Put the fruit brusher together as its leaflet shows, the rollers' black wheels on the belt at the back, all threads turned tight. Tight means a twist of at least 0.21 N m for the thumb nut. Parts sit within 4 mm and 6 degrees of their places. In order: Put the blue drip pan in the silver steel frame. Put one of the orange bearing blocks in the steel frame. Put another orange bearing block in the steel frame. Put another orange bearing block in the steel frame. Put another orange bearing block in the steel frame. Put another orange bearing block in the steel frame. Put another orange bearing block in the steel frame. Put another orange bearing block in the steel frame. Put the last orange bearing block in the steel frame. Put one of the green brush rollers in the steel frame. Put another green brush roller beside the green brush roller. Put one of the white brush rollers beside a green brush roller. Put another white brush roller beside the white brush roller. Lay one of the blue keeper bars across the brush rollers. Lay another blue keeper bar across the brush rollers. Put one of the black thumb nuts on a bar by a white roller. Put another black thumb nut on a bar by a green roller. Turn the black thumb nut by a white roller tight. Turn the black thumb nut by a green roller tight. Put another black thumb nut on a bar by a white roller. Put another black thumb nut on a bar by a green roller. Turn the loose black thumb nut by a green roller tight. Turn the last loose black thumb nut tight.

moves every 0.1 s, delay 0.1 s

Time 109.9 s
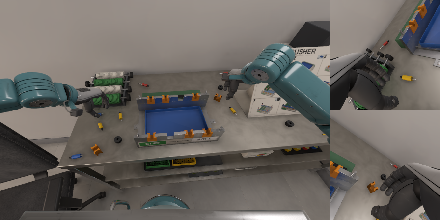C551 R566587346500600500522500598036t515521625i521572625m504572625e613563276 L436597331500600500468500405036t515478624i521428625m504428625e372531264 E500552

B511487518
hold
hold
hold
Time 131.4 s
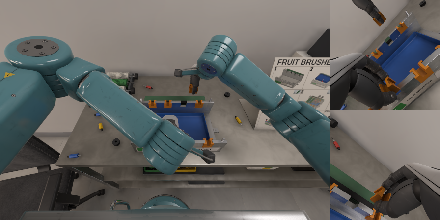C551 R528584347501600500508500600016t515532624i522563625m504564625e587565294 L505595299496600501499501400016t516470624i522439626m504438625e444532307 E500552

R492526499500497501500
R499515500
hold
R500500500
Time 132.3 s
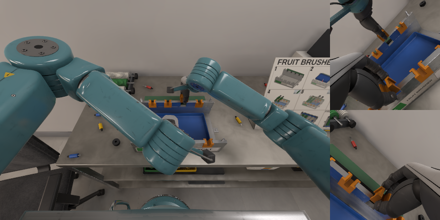C551 R523595346499600501501499600016t515532624i522563625m504564625e586571292 L505595299496600501499501400016t516470624i522439626m504438625e444532307 E500552

R500502499503502501500
R500504499
R500505500
R501505500
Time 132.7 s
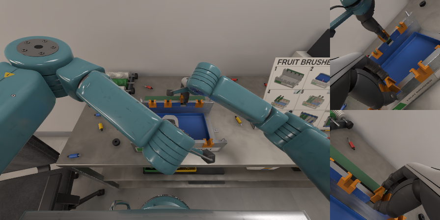C551 R523596345498600504503496600016t515532624i522563625m504564625e586572291 L505595299496600501499501400016t516470624i522439626m504438625e444532307 E500552

R500506500
R500506500
R500505500
R500505500
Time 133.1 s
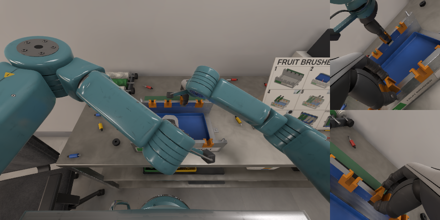C551 R523598346498600504503496600016t515532624i522563625m504564625e587573290 L505595299496600501499501400016t516470624i522439626m504438625e444532307 E500552

R500506500
R500506500
R500506500
R500506500
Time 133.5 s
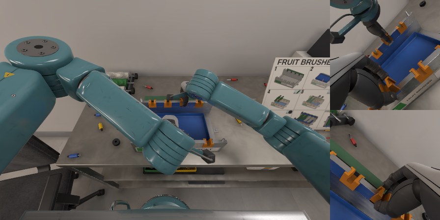C551 R523601345498600504503496600016t515532624i522563625m504564625e587574289 L505595299496600501499501400016t516470624i522439626m504438625e444532307 E500552

R500505500
R500505500
R500505500
R501504500
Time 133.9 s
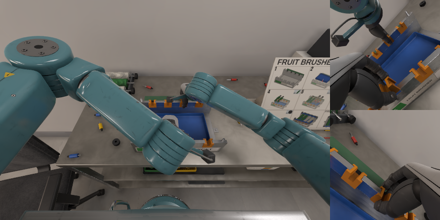C551 R523603346498600504503496600016t515532624i522563625m504564625e587575288 L505595299496600501499501400016t516470624i522439626m504438625e444532307 E500552

hold
Rt503517494m501493497
hold
Rt502513496i499490497m500495498
Rt500505499i499497499m499499500
Rt499500500i500501500m499501500 Lt501483495i498513495
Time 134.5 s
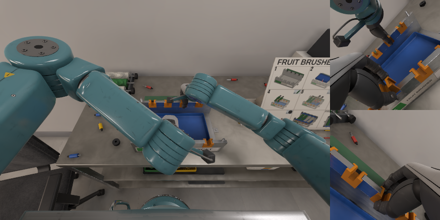C551 R523603346498600504503496600016t516532624i522563625m505564625e587575288 L505595299496600501499501400016t516470624i522439626m504438625e444532307 E500552

Rt500499500i500502500m500502500
Rt500499500i500502500m500502500
R500501500t500498500i500502500m500503500
Rt500494500i500504500m500505500
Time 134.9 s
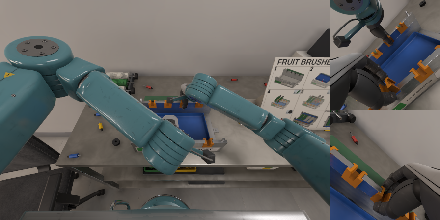C551 R523604346498600504503496600021t515530624i522565626m504566625e587576288 L505595299496600501499501400016t515470624i521439625m504439625e444532307 E500552

Rm500503500
hold
Rt500499500
R500498500
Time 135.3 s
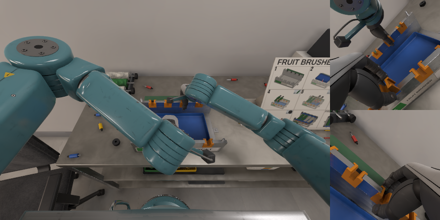C551 R523604346498600504503496600030t515524624i522569626m504570625e587576288 L505595299496600501499501400016t515470624i520439625m504439625e444532307 E500552

R500488500i499500500
R500476501
R501463506e497480514
R503454513499500499500 L500498501
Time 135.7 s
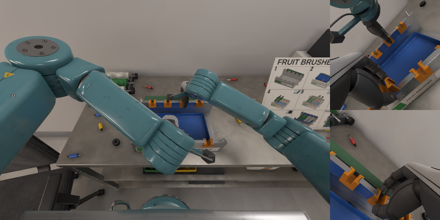C551 R523600346498600504503496600030t515524624i521569626m504570625e586574289 L505595299496600501499501400016t515470624i520439625m504439625e444532307 E500552

R505455523498501499500 L497488504
R507463531497501499500 L492478511500499499500
R507475530 L481482526501499497500
R505486523499500499500 L472491538501500495500
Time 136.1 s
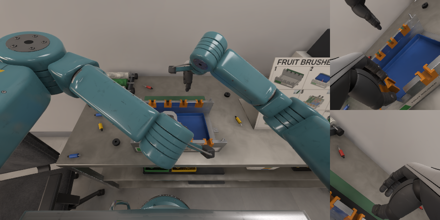C551 R525580355499600501504499600030t515524625i521569626m504570625e583562297 L503590301496600502499501400016t515470624i520439625m504439625e440529307 E500552

R502494513 L473497536501500496500e451495493
R500498504500500500500 L480499527501499497500e467496493
L491500514
L497500504501500500500
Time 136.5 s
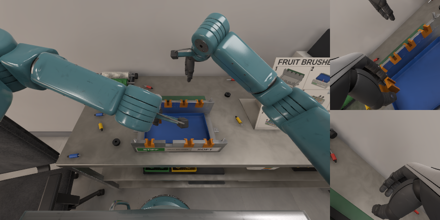C551 R526576361500600500504500600030t515524625i521569626m504570625e581558299 L494588314502600503500503400016t515470624i520439625m504439625e422527304 E500552

hold
L500500500
B499499500
B492495500
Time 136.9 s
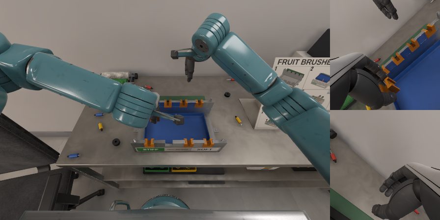C551 R526576361500600500504500600030t515524624i521569626m504570625e581558299 L492588317502600504500504400016t515470624i520439625m504439625e421527304 E500552

B480486500
B469478500
B464475500
B466477500
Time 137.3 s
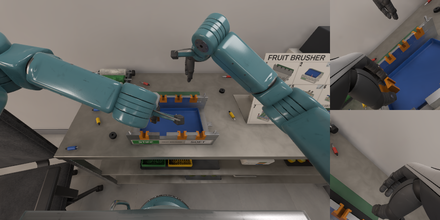C551 R526576361500600500504500600030t515524625i521569626m504570625e580558302 L492588317502600504500504400016t515470624i520439625m504439625e419527306 E500552

B476484500
B490493500
hold
hold
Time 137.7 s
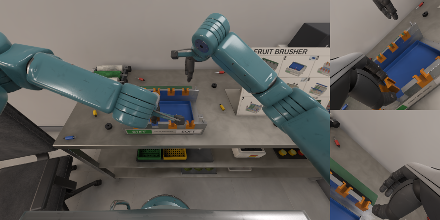C551 R526576361500600500504500600030t515524625i521569626m504570625e581559300 L492588317502600504500504400016t515470624i520439625m504439625e420527305 E500552

hold
hold
hold
hold
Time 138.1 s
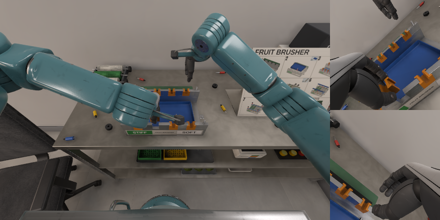C551 R526576361500600500504500600030t515524625i521569626m504570625e581558300 L492588317502600504500504400016t515470624i520439625m504439625e421527304 E500552

L499508502t500482495i500512496
L499515502
L499518502
L500516501
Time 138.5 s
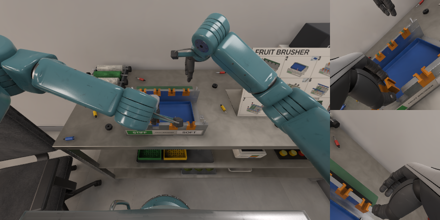C551 R526576361500600500504500600030t515524625i521569626m504570625e581558299 L492592317502600504500504400016t514470624i521439625m504439625e421529304 E500552

L500509500
L500503500
hold
hold
L500500500499500500500
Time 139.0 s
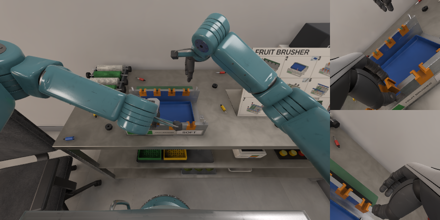C551 R526576361500600500504500600030t515524625i521569626m504570625e581558299 L492595317502600504500504400016t514470624i521440625m504438625e421532304 E500552

L500500500498499500500t503482494
L500500500498498501500
L500500500498498501500
L501501500497498501500
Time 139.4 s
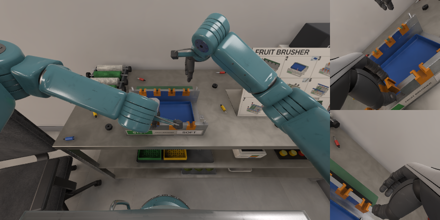C551 R526576361500600500504500600030t515524624i521569626m504570625e581558299 L492595317501600501502501400016t515470624i521439625m504439625e421532304 E500552

L501503500498498501500
L500504499
L500505500
L500506500
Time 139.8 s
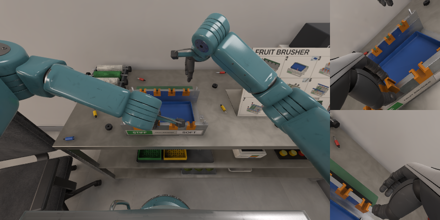C551 R526576361500600500504500600030t515524625i521569626m504570625e581558299 L492596317500600499504499400016t515470624i521439625m504439625e422533305 E500552

L500506500
L500506501
L500506501
L500506500
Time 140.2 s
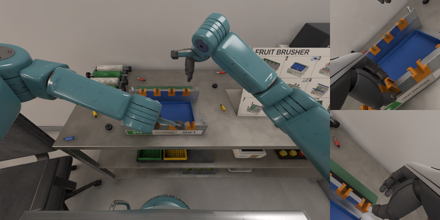C551 R526576361500600500504500600030t515524625i521569626m504570625e581558299 L492599317500600499504499400016t515470624i521440625m504439625e423534305 E500552

L500506500e502501500
L500505501e502500500
L500505501e500502500
L499506500e500503500
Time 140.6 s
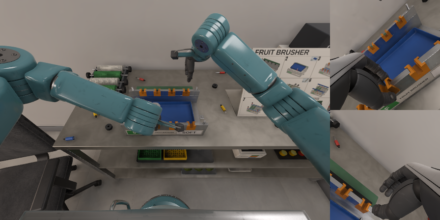C551 R526577361500600500504500600030t515524625i521569626m504570625e581559299 L492602317500600499504499400016t515470624i521440625m504439625e423535305 E500552

L499506500
L500505500
hold
hold
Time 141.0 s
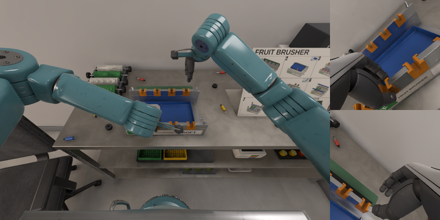C551 R526577361500600500504500600030t515524625i521569626m504570625e581559299 L492604317500600499504499400016t514471624i521440625m504439625e423536305 E500552

hold
L500500500
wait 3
Lt502489497i500507498m500503499
Lt500498500i500501500m500501500
Lt500501500i500499500m500499500
Lt500501500i500499500m500498500
